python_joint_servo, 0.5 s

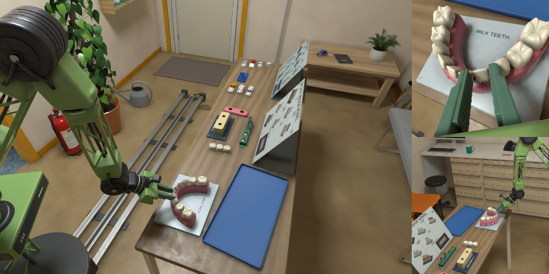R joints 3 35 142 -8 -47 2, 743 -8 81, 76 6 -65, 7 -100 -2, 23. Torso joints 535. Base. Camera 779 -595 913, 11 73 -68, 99 -15 0
arm.servo_j([0.046, 0.608, 2.485, -0.137, -0.815, 0.031])
arm.gripper.move(0.023)
torso.move(0.535)
base.move(0.000, 0.000, 0.000)

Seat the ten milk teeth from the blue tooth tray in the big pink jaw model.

arm.servo_j([0.047, 0.577, 2.480, -0.143, -0.780, 0.038])
